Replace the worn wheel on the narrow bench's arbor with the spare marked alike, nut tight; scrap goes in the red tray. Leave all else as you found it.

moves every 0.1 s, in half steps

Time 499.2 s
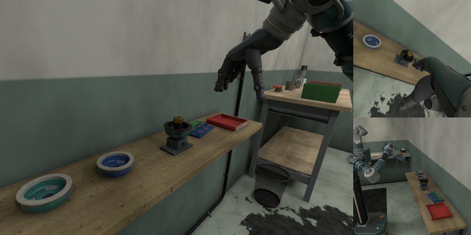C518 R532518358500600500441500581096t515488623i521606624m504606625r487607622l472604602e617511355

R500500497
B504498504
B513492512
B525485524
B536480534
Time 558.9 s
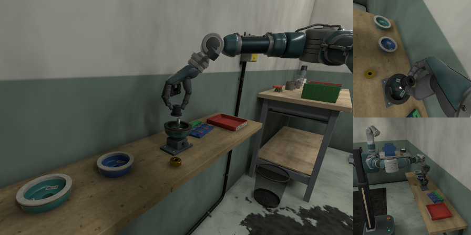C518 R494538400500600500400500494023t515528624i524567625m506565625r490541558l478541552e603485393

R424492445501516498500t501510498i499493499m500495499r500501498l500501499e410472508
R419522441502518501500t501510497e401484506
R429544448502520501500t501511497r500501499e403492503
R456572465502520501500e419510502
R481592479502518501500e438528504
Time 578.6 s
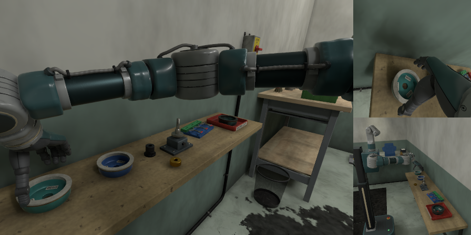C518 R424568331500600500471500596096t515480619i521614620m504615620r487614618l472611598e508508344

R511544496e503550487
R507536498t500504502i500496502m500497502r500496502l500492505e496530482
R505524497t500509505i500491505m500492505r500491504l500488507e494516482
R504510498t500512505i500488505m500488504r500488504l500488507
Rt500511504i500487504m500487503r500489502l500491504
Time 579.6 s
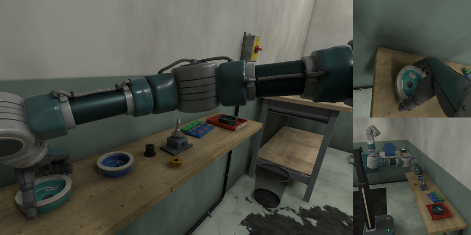C518 R424575331500600500471500596096t514488623i521601625m504597625r488595622l472596607e508515344

Rt502549502i500476503m500491500r500498500
R504498498t502550501i500475501m500484499r500493501l500499500
R504484498t502548501i499472501m500482499l500496502
R504464498
R504440498500496500500i500475501
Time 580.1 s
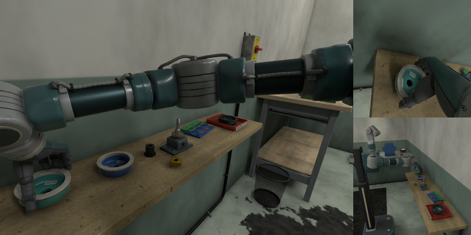C518 R424570331500600500471500596092t516491624i520598624m504598625r487594622l472592608e508513344

R504420498500494500500
R506406499500494500500
R510400503500492500500e501448511
R526408518500490500500e514450534
R543422536500490500500
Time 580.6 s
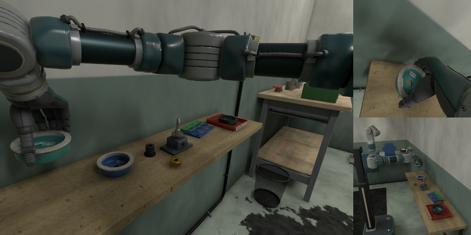C518 R428545334500600500463500593092t516491624i521598624m504598625r487594622l472592608e511500351

R559452554500492500500t499549501r501494500e547458570
R573478566498492499500e561470581
R578492569498492499500e565498579
R578500569498492499500e573508576
R576502568501492498500
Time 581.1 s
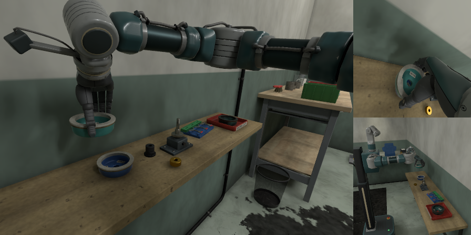C518 R447541353500600500456500590093t515491624i521598624m504598625r488595622l472592608e528493374

R576500568501492498500
R575498567498492499500
R576500568498494499500e587508551
R576502568501494498500e586506543
R575500567501492498500e588512537
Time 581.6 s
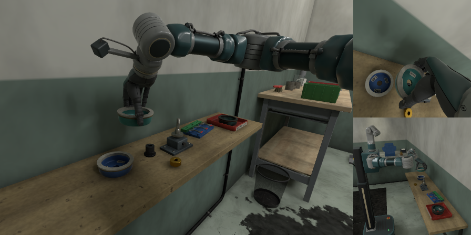C518 R468541373500600500449500586093t515491624i521598624m504598625r488595622l472592608e554494389

R576500565498492499500e590524531
R576500565498492499500e591520524
R575502567500492497500
R575500567501494498500t499548501i500477502
R572500564500494500500
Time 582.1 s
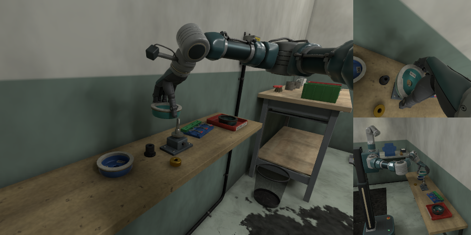C518 R488541393500600500443500582093t515491624i521598624m504598625r488595622l472592608e582497396

R565502557500494500500
R546510539500494500500
R524518519
R509512505500498500500
hold
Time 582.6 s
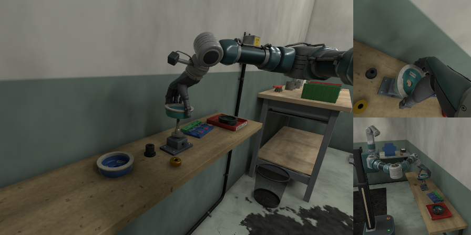C518 R496543401500600500440500580093t515491624i521598624m504598625r488595622l472592608e596499395

hold
R499514494501500498500
R499532494e480512502
R499550494e483516502
R501558496e486520502
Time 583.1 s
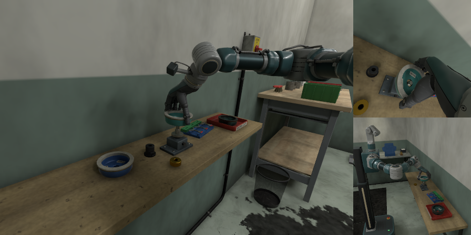C518 R496551401501600500440500580093t515491624i521598624m504598625r488595622l472592608e596501395

R501550496
R501536496
R501528496
R502524497t499536503i500483502m500486500r500495500
R501514496t499512502i500494501m500495500r500498500
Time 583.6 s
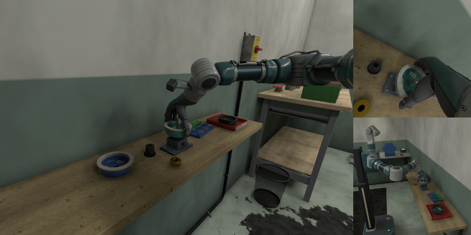C518 R496560401500600500440500580093t515490624i521599624m504598625r488595621l472592608e596505395

Rt500499500i500501500m500501500r500501500
Rt500499499i500501500r500502500l500501499
Rt500500499i500501500m500502500r500502500l500502499
Rt500500499i500501500m500502500r500503500l500504499
Rt500494497i500505501m500507500r500507500l500506498
Rt500491496i500511498m500510498r500512498l500509496
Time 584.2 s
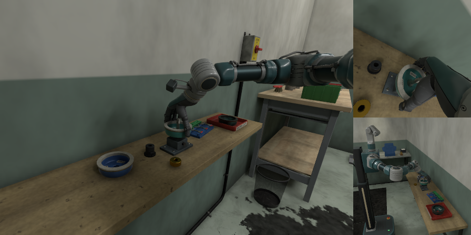C518 R496560401501600500440500580096t515486621i521604623m504603625r487600622l472596607e596505395

Rt500494497i500510497r500511498l500510494
Rt500499500i500505498
Rt501502501i500499500l500505497
Rt501503502i500497501l500503498
Rl500503498
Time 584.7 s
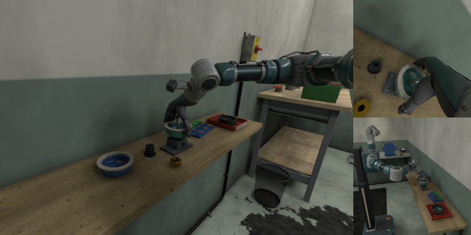C518 R496560401501600500440500580096t515482620i521611622m504611623r487610620l473604602e596505395

Ri500499500l499503498
Rl499505497
R500498497l499503498
R500482497500498500500l499503498
R501464496500494500500
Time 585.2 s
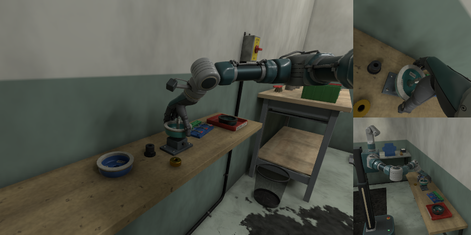C518 R496559401500600500440500580096t515483621i521610622m504611623r487610620l472607600e596505395

R501448496500488500500l500501499
R497442495499480502500
R484446488499472502500
R472456478500466500500t500503502i500497502m500497502r500497501l500497502
R455474467500464500500t500505502i500498501m500499501r500496502e454492507
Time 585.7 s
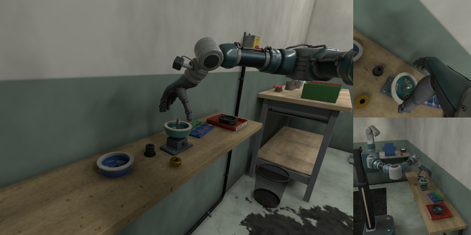C518 R493545399500600500424500565096t515484621i521610622m504610623r487610620l472607600e597500395

R441490458500464500500t500519504i499490503m500494501e438498507
R435498453500464500500t500505502i500495502m500498501r500499501l500499501e429504505
R438506456500464500500t500513503i500494502m500495501e433506503
R450520463500466500500t500492498i500506498m500500501
R466534473500468500500t500494498i500504498r500499500l500499501
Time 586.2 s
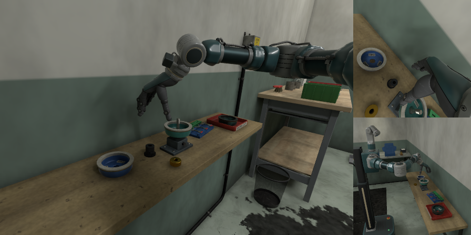C518 R477545388500600500407500536091t515496625i521600626m504605625r487607622l472605602e584499396

R482536484499474502500t500491498i500505498r500499500
R496530492499484502500
R501518496500492500500r500501500l500501499
hold
R501500496
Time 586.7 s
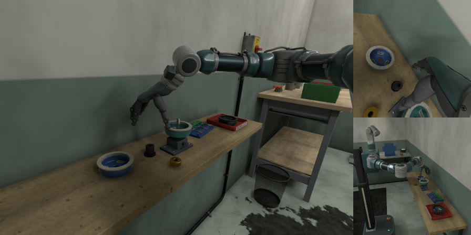C518 R474551387500600500403500523096t515488623i521601626m504606626r487607622l472602604e583503396

hold
hold
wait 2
Ri501505499r500492501l499502499
Ri502505499m501500500r500462496l501482505
Ri503503499m502500500r502437471l505451497
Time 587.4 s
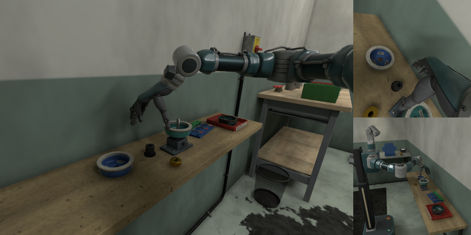C518 R475551387500600500403500523096t515488623i522605624m505606626r487579620l473589608e583503396

Rr502448450l507440470
Rr502476453l504462453
Rl502489466
Rl500501484
Rr501500498
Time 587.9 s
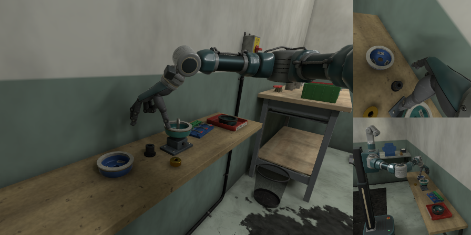C518 R475551387500600500403500523096t515488623i524603625m506606626r490540568l478539562e583503396

Rr501500498l501500496
hold
Rr500500499
hold
R501504496t500509502i500496501m500496500
R501514496t500515501i500491500m500490499
R501522496t500515501i500491500m500489500
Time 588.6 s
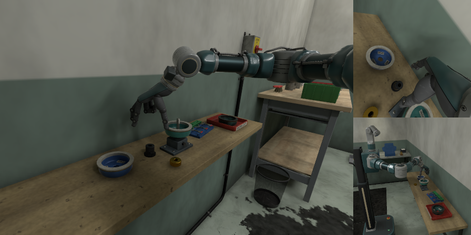C518 R475552387500600500403500523088t515496625i523598627m506601625r490540566l479539559e583503396

R501526498t500511500i500493499m500488500
R501526498t499511500i500492499m500488500
R501524496t499513500i500490500m500488500
R501524496i500489500m500488500
R500526497t500503500i500490500m500494500
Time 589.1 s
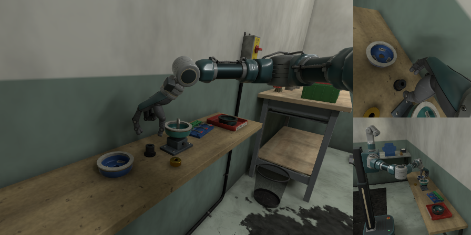C518 R475559387500600500403500523052t515515625i523582626m506582625r490540566l479539559e583506395

R501526496t500502500i500496500m500495500
R501526496t500499500m500499500
R501524498t501505499i500498499m500497499r500501499l500500499
R502524497t500502500i500498500m500498500r500501500l499500500
R501526496t500503500i500497500m500498500l500501500e481510498
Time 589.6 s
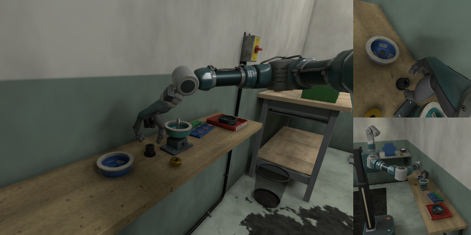C518 R475566387500600500403500523042t515519624i523576625m506576625r490540565l479539559e583509395

R501530496t500499500i500499500r500500501l500500501
R500526497t500503500i500496500m500497500
R501518496t500509500i500492500m500491500
R502508497t500511500i500488500m500489500
Rt500511500i500489500m500489500
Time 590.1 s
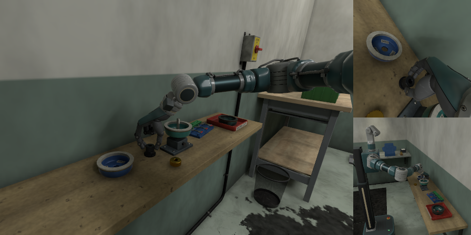C518 R474571387500600500403500523027t515526625i523567625m506568625r490540566l479539560e582511395

R501502496t500501499i500501499m500501499r500500499l500500499
Rt501505498i499499498m500503499r500500497l501500498
Rt502509497i499498498m500501498l501500497
Rt502508498r500500497
Rt501508498i499493499m500496499r500500497l501500497
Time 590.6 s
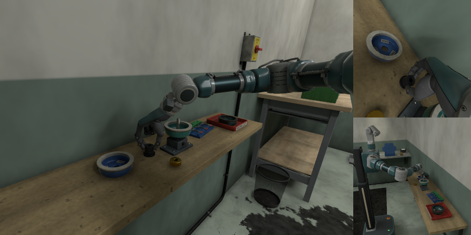C518 R474571387500600500403500523024t515528624i524568625m506567624r491540563l479539557e582511395

Rm500497500
R501494496r499500497l500500498
R501480496500498500500r499500497l500500498
R501458496500496500500t501509498i499493498m500497499l500500498
R502436494500492500500r500501497l500501498
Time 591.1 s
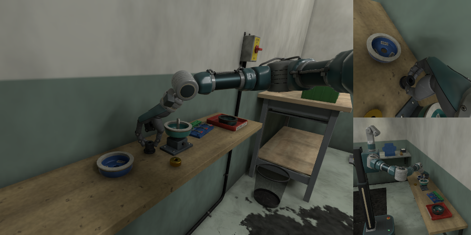C518 R474567388500600500402500521023t515528624i523567625m506565624r490540559l479539554e583509395

R501418496500486500500
R502406497500484500500e483464502
R509406502500484500500r500501499l500501499
R526412513500482500500
R547428524498480499500
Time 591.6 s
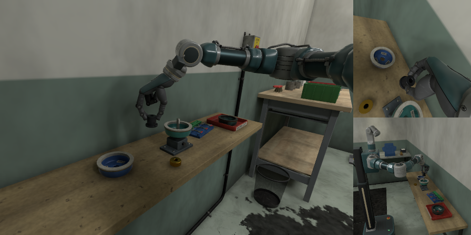C518 R477543389500600500400500507023t515528624i523567625m506565624r490542557l478541552e586500396

R567456538498480499500r500502499l500501499
R578482544498482499500
R576498542500484500500e547508496
R561508533500486500500e528504497
R536518519498490499500e506508499
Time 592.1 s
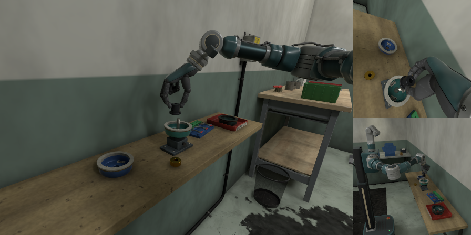C518 R496538401500600500400500491023t515528624i523567625m506565624r490543556l478542551e603499394

R513522506500494500500e489516501
Re478510505
R501502496
hold
hold
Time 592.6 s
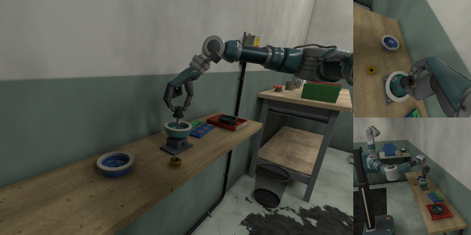C518 R497541402499600500401500488023t515528624i523567625m506565624r490543556l478542551e605500394

hold
R501508498
R501516498
R501522496
R501524496
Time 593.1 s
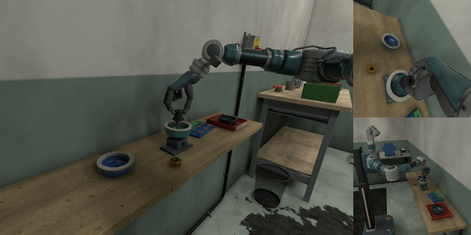C518 R497544402500600500401500488023t515528624i523567625m506565624r490543556l478542551e605501394

R501528496
R501532496
R501534496
R501532496
R501526496
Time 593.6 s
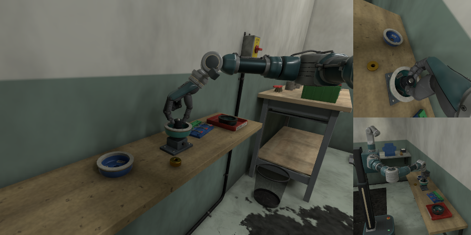C518 R497553402500600500401500488023t515528624i523567625m506565624r490543556l478542551e605504393

R501520496t501507499i500495499
R501512496t500502500i500498500m500499500
Rt500499500i500501500m500501500
Ri500502500m500502500
Rt500498500i500502500m500502500
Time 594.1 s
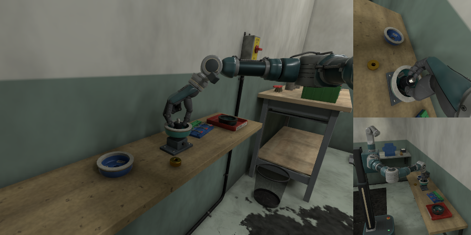C518 R497555402499600500401500488026t515526624i524569625m506566624r490543556l478542551e605505393

Rt500498500i500503500m500503500
Rt500495500i500504500m500505500r500499501l500499501
Rm500505501r500499502
Rt500496500i500502500m500504501r500498506l501498505
Ri500501500r500499504l501499504
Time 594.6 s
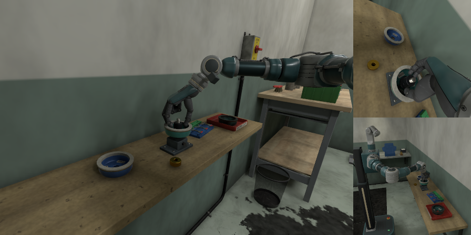C518 R497555402499600500401499488037t515521624i524573625m506573625r490541560l478540554e605505393

Rr500499507l501499506
hold
Rm500501500r500499503l500500503
Rr500500502
Rl500500501
R501496496
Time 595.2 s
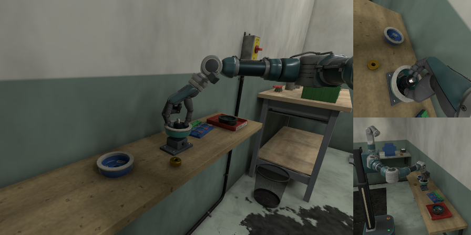C518 R497555402499600500401499488038t514520624i524573625m506573625r490541566l478539559e605505393

R501484496500498500500
R501468496
R501452493500496500500
R499446482500492500500t500497500i500503500m500503500
R497460452501486498500t500496500i500504500m500504500
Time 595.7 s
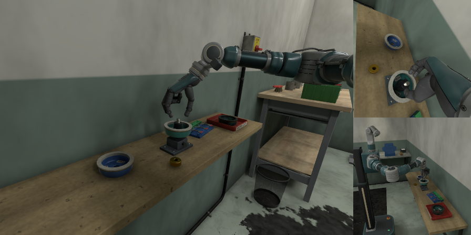C518 R497544400499600500401499483041t514519624i524575625m506575625r490541566l479539560e605503393

R497482421500482497500e472494506
R496498405500482500500e475496506
R496512405500482500500
R497536416500480500500
R498560432498478499500
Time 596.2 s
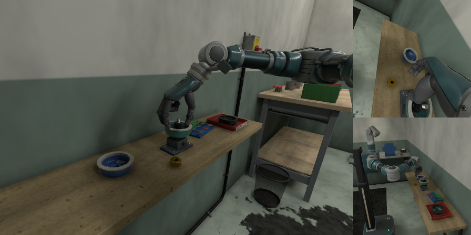C518 R496549377500600501406500465046t514516624i524577625m506578625r490541566l479539560e603502394

R500574459498480499500
R501574480500484500500
R501558493499488502500
R501538496500492500500
R502518497
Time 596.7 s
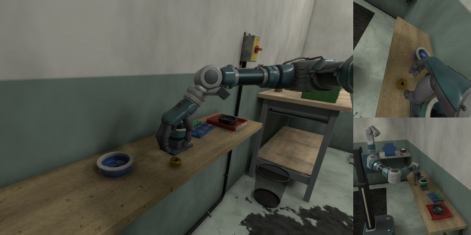C518 R496564373500600500411500454046t514516624i524577625m506578625r490541566l479539560e600509394

hold
hold
hold
R500516497
R500530497
